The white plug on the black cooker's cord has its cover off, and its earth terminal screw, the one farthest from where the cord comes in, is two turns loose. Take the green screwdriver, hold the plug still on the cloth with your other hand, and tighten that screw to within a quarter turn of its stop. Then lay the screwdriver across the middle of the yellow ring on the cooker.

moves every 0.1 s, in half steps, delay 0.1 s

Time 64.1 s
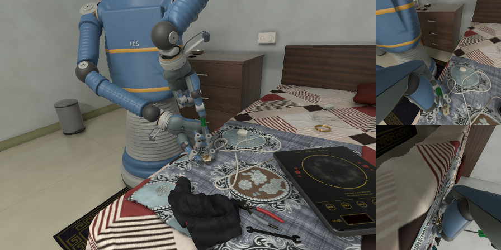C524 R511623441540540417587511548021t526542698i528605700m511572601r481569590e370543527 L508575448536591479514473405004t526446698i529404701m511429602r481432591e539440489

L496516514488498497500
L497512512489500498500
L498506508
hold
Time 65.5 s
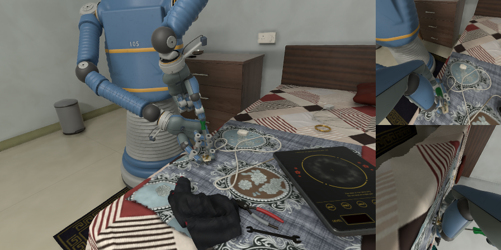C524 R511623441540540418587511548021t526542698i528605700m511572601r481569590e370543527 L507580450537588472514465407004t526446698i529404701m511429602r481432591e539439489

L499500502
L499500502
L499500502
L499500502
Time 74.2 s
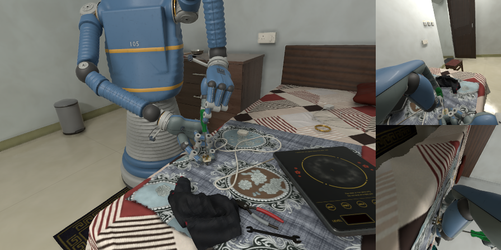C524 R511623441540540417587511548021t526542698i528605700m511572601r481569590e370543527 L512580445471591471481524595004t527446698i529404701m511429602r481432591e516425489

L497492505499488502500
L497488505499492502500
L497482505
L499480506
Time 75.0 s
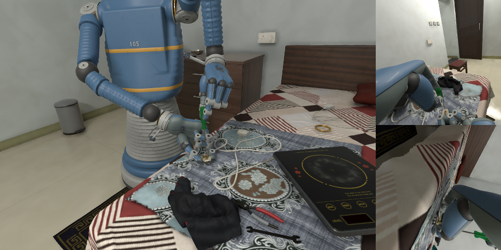C524 R511623441540540417587511548021t526542698i528605700m511572601r481569590e370543527 L512577446471590467471525593004t527446698i529404701m511429602r481432591e516423490

L497496510498454511500
L497496510499452513500
L495496509497452512500
L495496509499452513500
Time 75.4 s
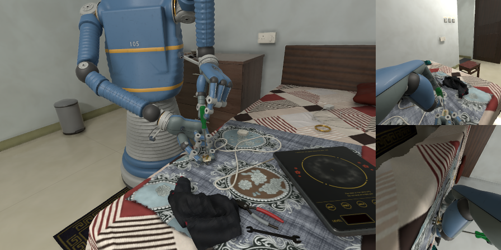C524 R511623441540540417587511548021t526542698i528605700m511572601r481569590e370543527 L512577447474588460449523583004t527446698i529404701m511429602r481432591e514424490

L494496510499452513500
L493496508499452513500
L493496508497452512500
L492496507497452512500
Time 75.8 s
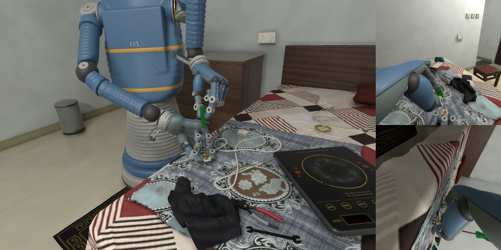C524 R511623441540540417587511548021t526542698i528605700m511572601r481569590e370543527 L512576448480586453427519566004t527446698i529404701m511429602r481432591e512424489

L492496507499452513500
L492496507499452513500
L492494507499452513500
L492494507499452513500
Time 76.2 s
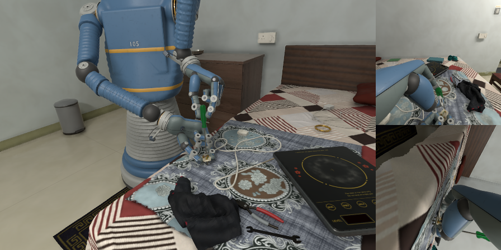C524 R511623441540540417587511548021t526542698i528605700m511572601r481569590e370543527 L511576448488584447411514543004t527446698i529404701m511429602r481432591e509425488

L490494506499454513500
L491494504499454513500
L491494504499454513500
L492494502499452513500
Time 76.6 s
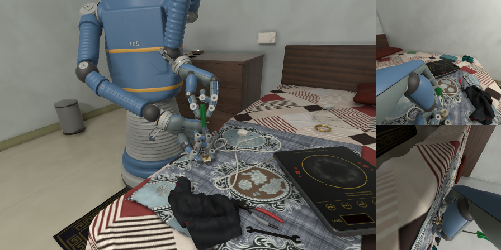C524 R511623441540540417587511548021t526542698i528605700m511572601r481569590e370543527 L511576449497583444402507517004t527446698i529404701m511429602r481432591e508425488

L492494502499452513500
L490494501496452514500
L492496502496452514500
L492496502496452514500
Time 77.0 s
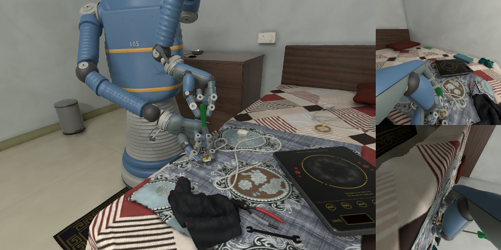C524 R511623441540540417587511548021t526542698i528605700m511572601r481569590e370543527 L510575449506583444401500489004t527446698i529404701m511429602r481432591e508425488

L491496499499452513500
L492496498499454513500
L492496498499454513500
L492496498498454515500
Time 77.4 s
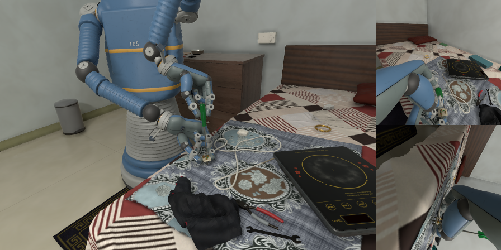C524 R511623441540540417587511548021t526542698i528605700m511572601r481569590e370543527 L510575449516583446408493462004t527446698i529404701m511429602r481432591e510426488

L494496499496452514500
L494496499496452514500
L495496497497452512500
L493496496498452515500
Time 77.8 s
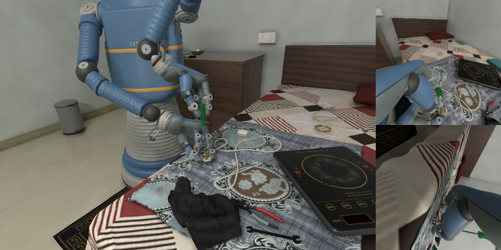C524 R511623441540540417587511548021t526542698i528605700m511572601r481569590e370543527 L509575449524584450422486439004t527446698i529404701m511429602r481432591e514428487

L493496496498452515500
L495496497496452514500
L495496497497452512500
L496496495497452512500
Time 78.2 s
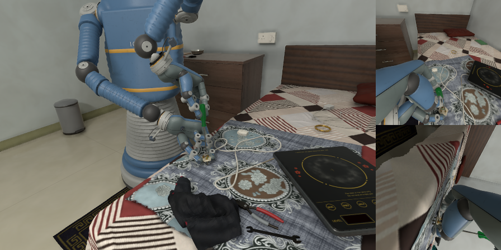C524 R511623441540540418587511548021t526542698i528605700m511572601r481569590e370543527 L508575448530585457443480420004t527446698i529404701m511429602r481432591e519431487

L496494495496454514500
L496494495496452514500
L498494496496452514500
L499496497496452514500
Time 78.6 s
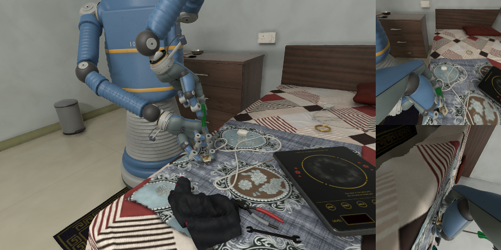C524 R511623441540540418587511548021t526542698i528605700m511572601r481569590e370543527 L508575448535587465468476408004t527446698i529404701m511429602r481432591e524434487

L499496497496452514500
L498496499496452514500
L498494499497452512500
L498496499497454512500
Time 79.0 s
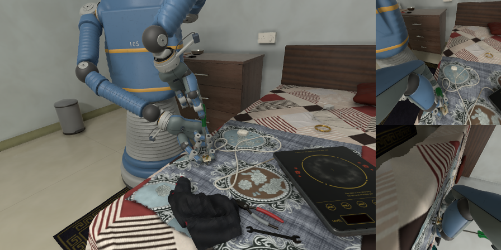C524 R511623441540540418587511548021t526542698i528605700m511572601r481569590e370543527 L508575447537589474496473404004t527446698i529404701m511429602r481432591e531437487

L498496499498460511500
L500496500498468511500
hold
L499496502498490503500
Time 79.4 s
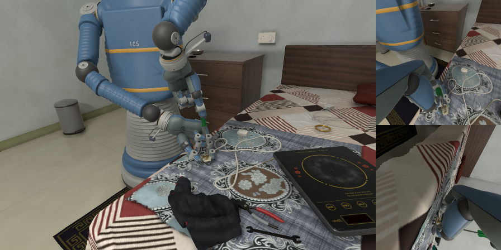C524 R511623441540540418587511548021t526542698i528605700m511572601r481569590e370543527 L508575448536591482521474406004t527446698i529404701m511429602r481432591e537439488

hold
L496496502498500499500
hold
hold
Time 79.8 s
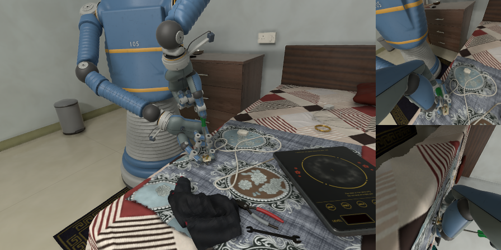C524 R511623441540540418587511548021t526542698i528605700m511572601r481569590e370543527 L508575447536592483525473407004t527446698i529404701m511429602r481432591e539439489

L499500506496498500500
L498506508494498499500
L496514511489496498500
L495518513487496499500
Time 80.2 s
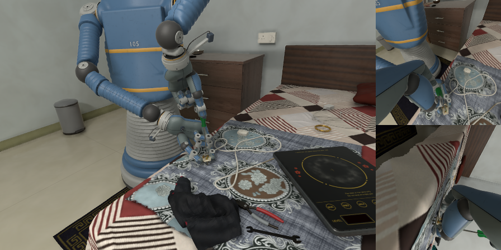C524 R511623441540540418587511548021t526542698i528605700m511572601r481569590e370543527 L508576448536591482525472408004t527446698i529404701m511429602r481432591e539439489

L496518511488494500500
L494514510491496499500
hold
L497502505497498501500
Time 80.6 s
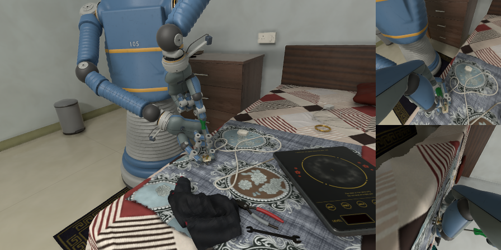C524 R511623441540540417587511548021t526542698i528605700m511572601r481569590e370543527 L507579449537590477527465410004t527446698i529404701m511429602r481432591e539438490

hold
hold
hold
hold
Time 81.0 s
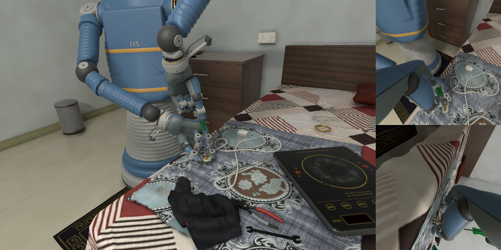C524 R511623441540540417587511548021t526542698i528605700m511572601r481569590e370543527 L507580449537590476528464411004t527446698i529404701m511429602r481432591e539438490

L496496502
L496498502
L496500502
L499502502
hold
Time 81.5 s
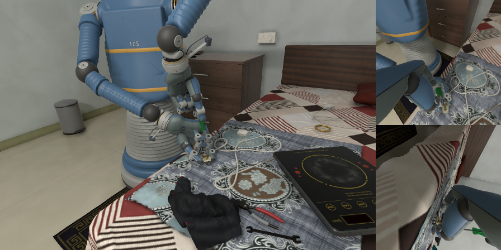C524 R511623441540540417587511548021t526542698i528605700m511572601r481569590e370543527 L507580449537590476528465411004t527446698i529404701m511429602r481432591e539438490

hold
hold
hold
L495496501
L493496500
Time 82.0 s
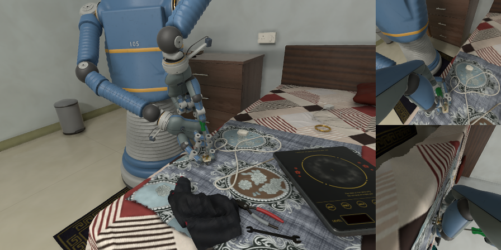C524 R511623441540540418587511548021t526542698i528605700m511572601r481569590e370543527 L507581449537590476528465411004t527446698i529404701m511429602r481432591e539438490

L491496499
L491496499
L490496501
L490496501
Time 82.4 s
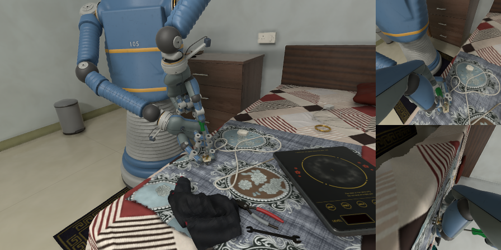C524 R511623441540540418587511548021t526542698i528605700m511572601r481569590e370543527 L506581449537590476528465411004t527446698i529404701m511429602r481432591e539438489

L490496501
hold
hold
hold
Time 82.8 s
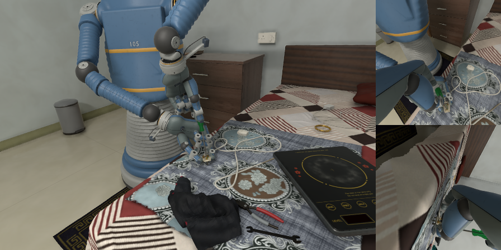C524 R511623441540540417587511548021t526542698i528605700m511572601r481569590e370543527 L505581449537590476528465411004t527446698i529404701m511429602r481432591e537438489

hold
L505494496503500502500
L511492488508500502500
L517492482514500504500
L518494480514502504500
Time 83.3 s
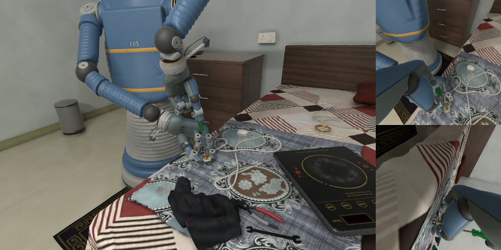C524 R511623441540540417587511548021t526542698i528605700m511572601r481569590e370543527 L505581448537590478529466410004t527446698i529404701m511429602r481432591e538439489

Lt499488497m500499499r500499499
L506496494504500500500
hold
hold
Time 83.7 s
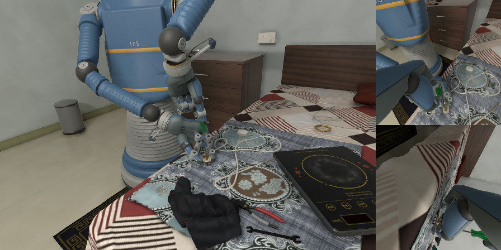C524 R511623441540540418587511548021t526542698i528605700m511572601r481569590e370543527 L508580446535592484529473408004t526446698i529404701m511428601r481431590e538443488

hold
hold
L501498503500506500500
L500498504499512497500
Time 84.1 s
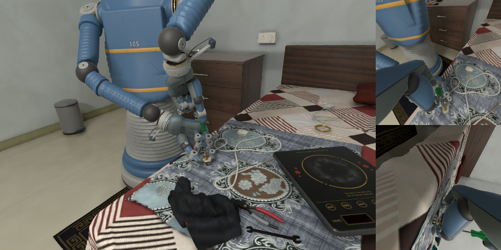C524 R511623441540540418587511548021t526542698i528605700m511572601r481569590e370543527 L508580446535592484529473408004t526446698i529404701m511428601r481431590e538443487

L500498504501524494500
L499498506501534491500
L499498506503544488500
L499500509501548487500
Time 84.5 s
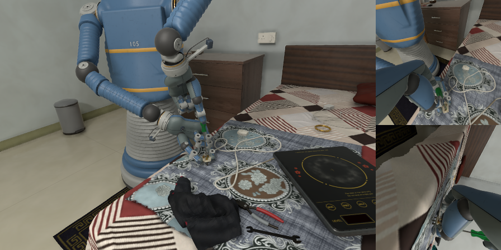C524 R511623441540540417587511548021t526542698i528605700m511572601r481569590e370543527 L508580446535591480518472406004t526446698i529404701m511428601r481431590e536442487

L500500507502550485500t501487497i502512497
L501498510502550485500
L500498507504550486500
L502498508504550486500
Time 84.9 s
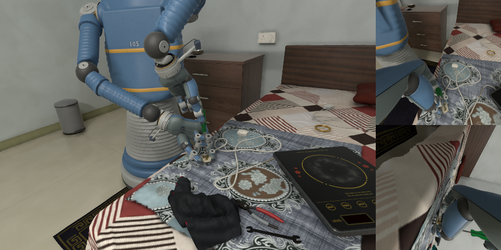C524 R511623441540540417587511548021t526542698i528605700m511572601r481569590e370543527 L508580446536589471490473404004t526446698i529404701m511428601r481431590e529439486

L502500508504550486500
L502500508502550485500
L502498508501550487500
L502498508501550487500
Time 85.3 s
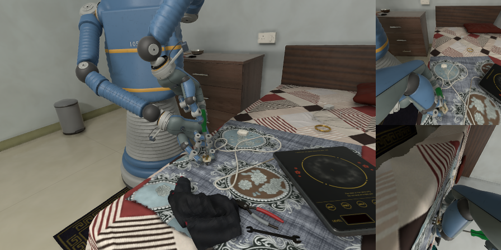C524 R511623441540540417587511548021t526542698i528605700m511572601r481569590e370543527 L508580447533587463462476411004t526446698i529404701m511428601r481431590e523437485

L502498508503548488500
L503500506504548486500
L503498506504548486500
L503498506502550485500
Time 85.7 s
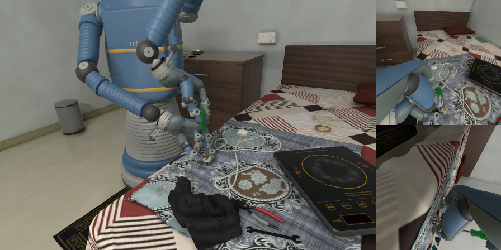C524 R511623441540540417587511548021t526542698i528605700m511572601r481569590e370543527 L509580447527585455437480425004t526446698i529404701m511428601r481431590e517433485

L506498506502550485500
L504498505501550487500
L506498506504548486500
L504498505504548486500
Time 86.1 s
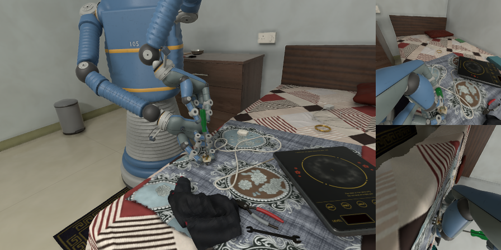C524 R511623441540540417587511548021t526542698i528605700m511572601r481569590e370543527 L509580447520583449417486446004t526446698i529404701m511428601r481431590e512431486

L506498506504548486500
L504498505501548487500
L505496503501548487500
L505496503501548487500
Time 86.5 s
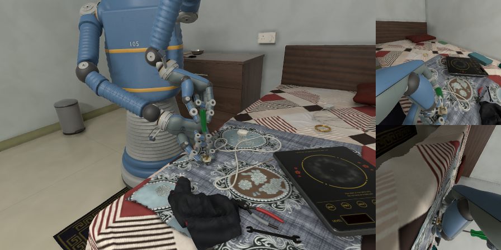C524 R511623441540540417587510548021t526542698i528605700m511572601r481569590e370543527 L510581448511583445405494470004t526446698i529404701m511428601r481431590e508429486

L506496501502548485500
L506498501502550485500
L506496501502550485500
L506496501503548488500
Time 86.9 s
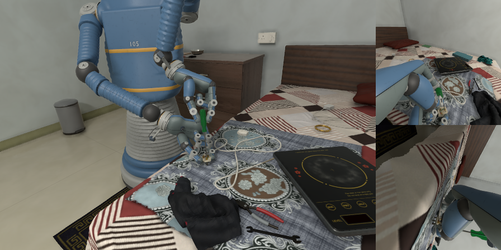C524 R511623441540540417587510548021t526542698i528605700m511572601r481569590e370543527 L510580447502583444400501498004t526446698i529404701m511428601r481431590e505428487

L506496501503548488500
L506496501501548487500
L504498500502548485500
L504498500502548485500
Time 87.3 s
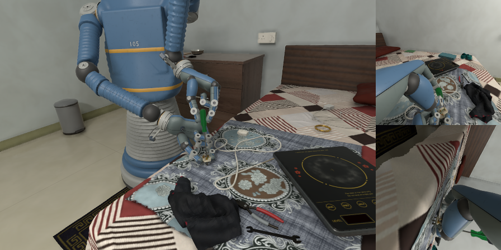C524 R511623441540540417587510548021t526542698i528605700m511572601r481569590e370543527 L511580447492584446404508526004t526446698i529404701m511428601r481431590e505427487

L504496500501548487500
L504496500501548487500
L505496499501548487500
L504496498501550487500
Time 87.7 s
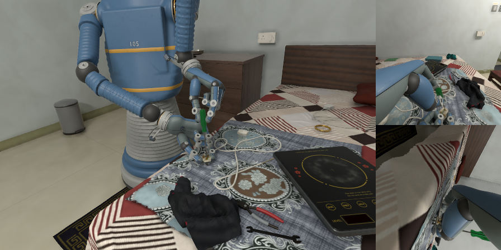C524 R511623441540540418587510548021t526542698i528605700m511572601r481569590e370543527 L511580447484585450416515552004t526446698i529404701m511428601r481431590e506427487

L504496498501550487500
L504496498501548487500
L504496498501548487500
L503496495501548487500
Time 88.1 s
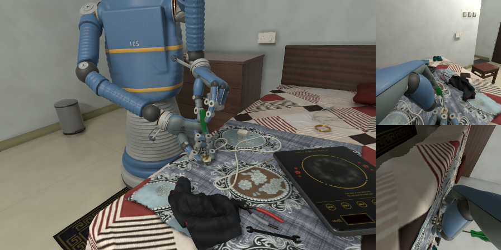C524 R511623441540540418587510548021t526542698i528605700m511572601r481569590e370543527 L511580447477587457435520573004t526446698i529404701m511428601r481431590e508427487

L503496495501548487500
L503496495501548487500
L502496497501548487500
L500496496501550487500
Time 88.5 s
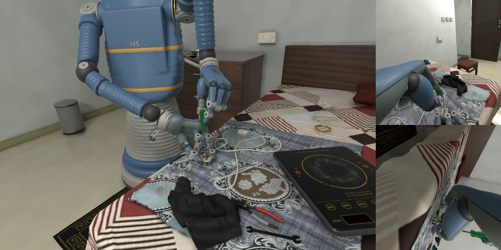C524 R511623441540540418587511548021t526542698i528605700m511572601r481569590e370543527 L512580446473589464459523588004t526446698i529404701m511428601r481431590e511426488

L500496496503546488500
L502494497502538489500
L501494498501526491500
hold
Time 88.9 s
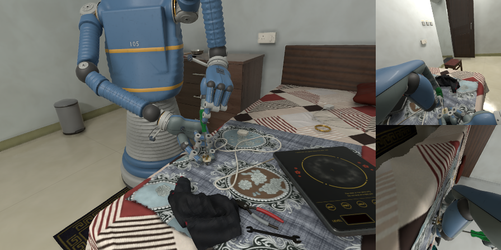C524 R511623441540540418587510548021t526542698i528605700m511572601r481569590e370543527 L512580446471592473485524596004t526446698i529404701m511428601r481431590e513425489

hold
hold
hold
L498494503499494502500
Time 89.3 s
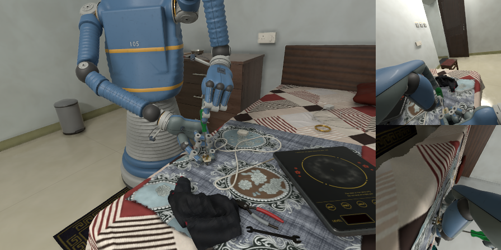C524 R511623441540540418587510548021t526542698i528605700m511572601r481569590e370543527 L512580446471592474491524597004t526446698i529404701m511428601r481431590e513424489

L498494503500488504500
L497490505500488504500
L497488505t502488496
L499484506
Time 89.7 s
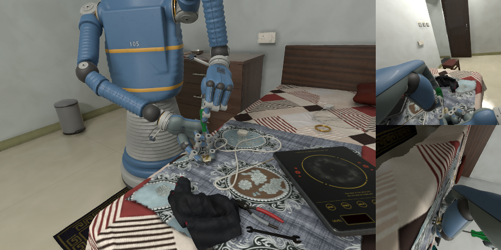C524 R511623441540540417587511548021t526542698i528605700m511572601r481569590e370543527 L512579446471592473486524596004t526446698i529404701m511428601r481431590e513424489

L499482506500498500500
L499484506499492502500
L499488506500484504500
L498492508499472506500
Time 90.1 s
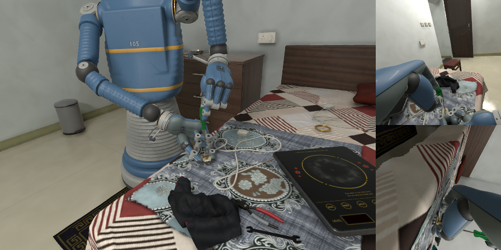C524 R511623441540540417587511548021t526542698i528605700m511572601r481569590e370543527 L512577446471592472484524596004t526446698i529404701m511428601r481431590e513422490

L498494508499462509500
L495494509498454511500
L497494510497452512500
L497496510497452512500
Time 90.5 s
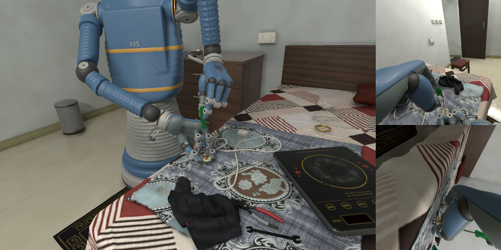C524 R511623441540540417587511548021t526542698i528605700m511572601r481569590e370543527 L512577447473590467466523591004t526446698i529404701m511428601r481431590e512422490

L497496510497452512500
L495496509497452512500
L492496509499452513500
L492496509499452513500
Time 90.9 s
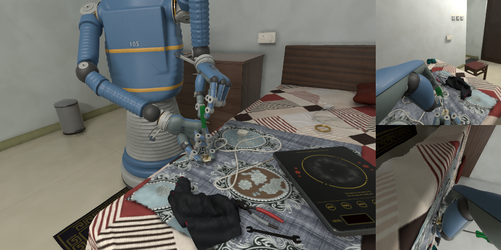C524 R511623441540540417587511548021t526542698i528605700m511572601r481569590e370543527 L512576448477588458440521577004t526446698i529404701m511428601r481431590e509423489

L493496508499452513500
L493496508499452513500
L493496508499452513500
L492494507497452512500
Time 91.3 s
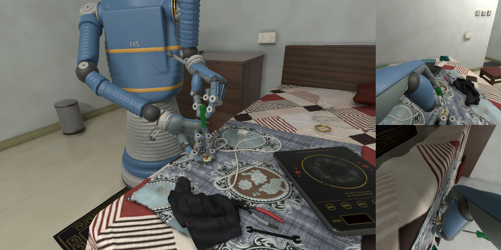C524 R511623441540539417587511548021t526542698i528605700m511572601r481569590e370543527 L511576448483586452420517558004t526446698i529404701m511428601r481431590e506423489

L492494507497452512500
L492494507497452512500e481498501
L491496504499452513500
L491494504499452513500
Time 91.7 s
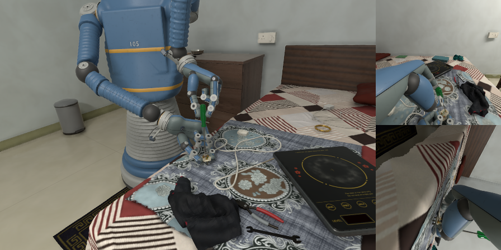C524 R511623441540540417587511548021t526542698i528605700m511572601r481569590e370543527 L511576449491584446406511533004t526446698i529404701m511428601r481431590e503423489

L491494504499452513500
L491494504499454513500
L492494502499454513500
L492496502498452515500
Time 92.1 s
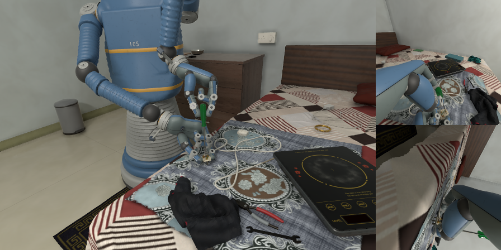C524 R511623441540540417587511548021t526542698i528605700m511572601r481569590e370543527 L510575449500583444400504506004t526446698i529404701m511428601r481431590e501422490

L491496499498452515500
L491496499496452514500
L492496498497452512500
L491496499497452512500
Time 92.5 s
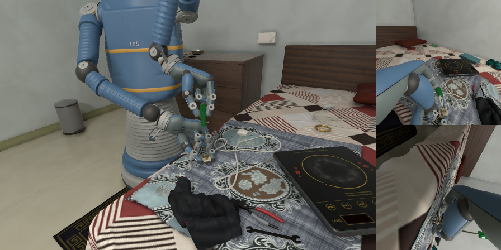C524 R511623441540540417587511548021t526542698i528605700m511572601r481569590e370543527 L510575449509583445402497479004t526446698i529403701m511428601r481431590e503422489

L492496498499452513500
L494496499498454515500
L494496499498454515500
L494496499496452514500
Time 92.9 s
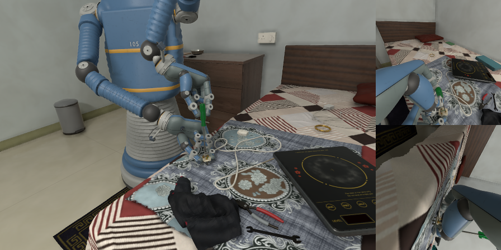C524 R511623441540540417587511548021t526542698i528605700m511572601r481569590e370543527 L509575449518583448412490453004t526446698i529403701m511428601r481431590e506424489

L492496498497452512500
L493496496497452512500
L493496496496452514500
L495496497496452514500
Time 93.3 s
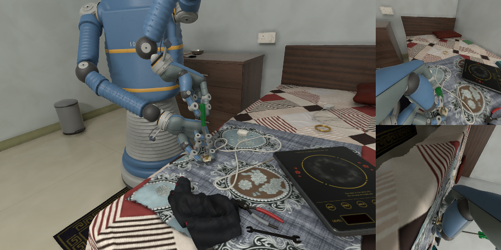C524 R511623441540540418587511548021t526542698i528605700m511572601r481569590e370543527 L508575449526584453429484431004t526446698i529403701m511428601r481431590e511426488

L495496497496452514500
L496496495496452514500
L496496495496452514500
L498494496496452514500
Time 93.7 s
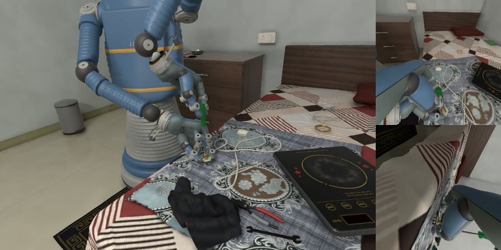C524 R511623441540540418587511548021t526542698i528605700m511572601r481569590e370543527 L508575448532586460452478415004t526446698i529403701m511428601r481431590e517429487

L499494497497452512500
L498494499497454512500
L498496499497454512500
L497496498496452514500
